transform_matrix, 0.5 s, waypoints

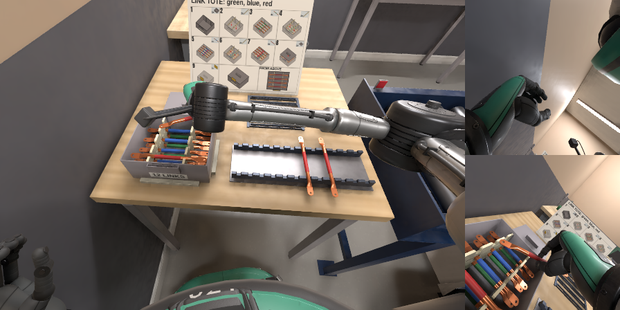R 510 8 126, 31 3 -95, 95 9 31, 0, tips 15 37 125, 17 57 126, 6 44 66, -9 40 58, -20 39 53. L 205 245 193, 65 -45 61, -16 -87 -46, 21, tips 15 -29 124, 21 -64 126, 4 -65 125, -12 -65 122, -28 -67 110. Base. Head -10 49. Camera 114 -13 481, 58 -11 -81, -17 -99 1
right matrix: -0.098 0.947 0.307 0.510 0.995 0.093 0.031 0.008 0.001 0.309 -0.951 0.126; gripper: 0.000; thumb: 0.015 0.037 0.125; index: 0.017 0.057 0.126; middle: 0.006 0.044 0.066; ring: -0.009 0.040 0.058; little: -0.020 0.039 0.053
left matrix: -0.743 -0.164 0.649 0.205 -0.200 -0.871 -0.448 0.245 0.639 -0.462 0.614 0.193; gripper: 0.021; thumb: 0.015 -0.029 0.124; index: 0.021 -0.064 0.126; middle: 0.004 -0.065 0.125; ring: -0.012 -0.065 0.122; little: -0.028 -0.067 0.110
base: 0.000 0.000 0.000
head: -0.168 0.850

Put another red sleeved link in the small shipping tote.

right matrix: 0.241 0.915 0.323 0.537 0.970 -0.232 -0.068 0.060 0.013 0.330 -0.944 0.116; thumb: 0.016 0.046 0.122; index: 0.017 0.049 0.123; ring: -0.010 0.040 0.058
left matrix: -0.743 -0.164 0.649 0.205 -0.200 -0.871 -0.449 0.245 0.639 -0.463 0.614 0.193
